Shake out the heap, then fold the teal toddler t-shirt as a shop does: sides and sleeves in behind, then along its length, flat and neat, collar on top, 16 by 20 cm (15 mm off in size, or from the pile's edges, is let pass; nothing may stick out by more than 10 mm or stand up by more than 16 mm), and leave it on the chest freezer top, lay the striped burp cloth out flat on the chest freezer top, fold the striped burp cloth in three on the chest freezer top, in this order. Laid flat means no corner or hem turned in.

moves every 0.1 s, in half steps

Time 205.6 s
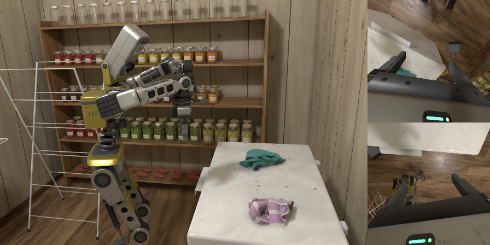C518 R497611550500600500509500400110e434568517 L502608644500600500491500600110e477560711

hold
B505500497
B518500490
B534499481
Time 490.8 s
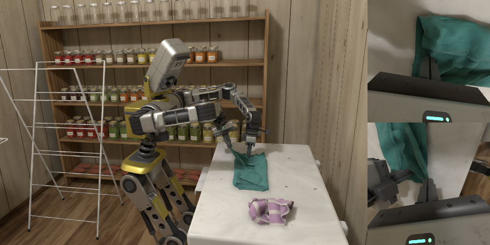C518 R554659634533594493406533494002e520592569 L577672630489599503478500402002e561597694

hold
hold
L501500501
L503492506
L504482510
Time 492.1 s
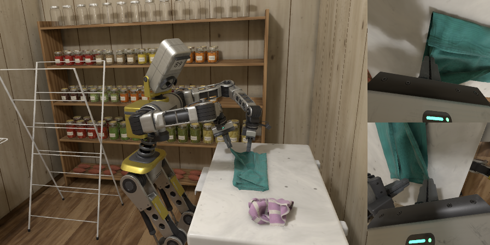C518 R554659634533594493406533494002e520592569 L579667638489599503478500402002e560595701

L502500511
hold
hold
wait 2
L497508500
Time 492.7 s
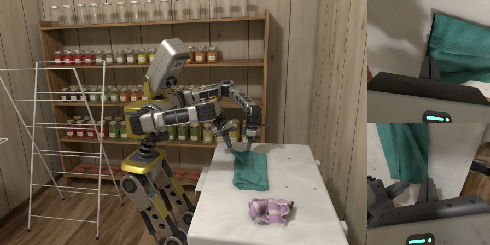C518 R554659634533594493406533494002e520592569 L579667638489599503478500402002e560595702

L494516503499498499500
L493520504
L493518504499498499507
L497512505
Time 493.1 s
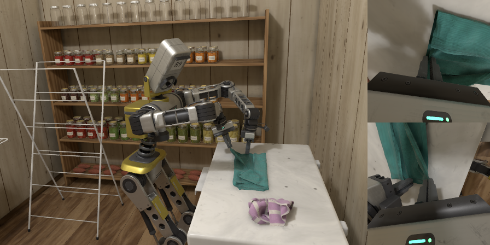C518 R554659634533594493406533494002e520592569 L578670639490599502479500402008e560596703

L500504506500500500508
L501500507
L502498509
L506490513497500500500
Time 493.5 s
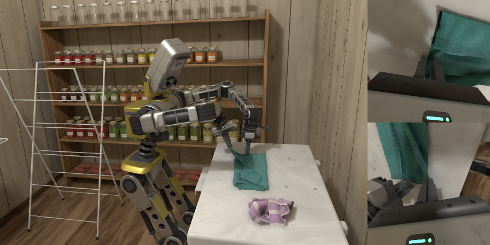C518 R554659634533594493406533494002e520592569 L578671641490599502479500402016e559596705

L510482518496500501504
L512478519493500501500
L516478518493500501503
R507498502500502500500 L528480510492500500500
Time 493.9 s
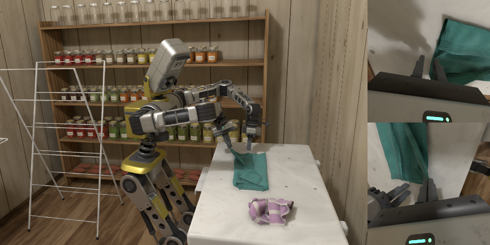C518 R554659634533594493406533494002e520592569 L581666645489599497479495402023e558595710

R511498503501504501500 L543480499492498500500
R515496505501506501500 L551482494492498497500e503496489
R515496505501506501500 L553482493492498497505e504494486
R515496505501506501500 L553482493492498497500
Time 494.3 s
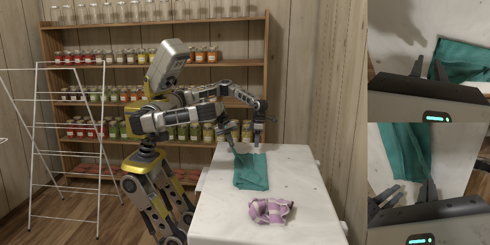C518 R558658635532595493405532498002e520592571 L592662643491599490480489403028e558595709

R515496505504506502500 L553480493492498497500
R515496505504506502500 L553482493492498497500
R515498505501506501500 L548482494492498497500
R524506506501508501500 L529490496
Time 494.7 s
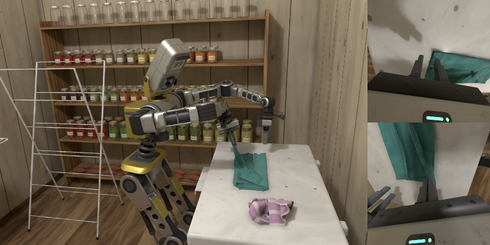C518 R561657636530595493405530503002e521593572 L602658642493598484482483403028e559596705

R534512505503510503500 L510496499497500500503
R538514503505512503500
R538516503505512503500
R531518502505508503500
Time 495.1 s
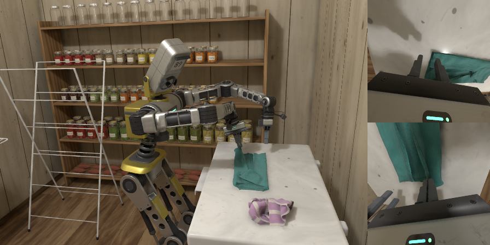C518 R568660637527596494405528511002e522596576 L603658642493598483481482403031e559596705

R525520501504506502500
R521522503504504502500
R520524501503504503500
R521524500503506503500
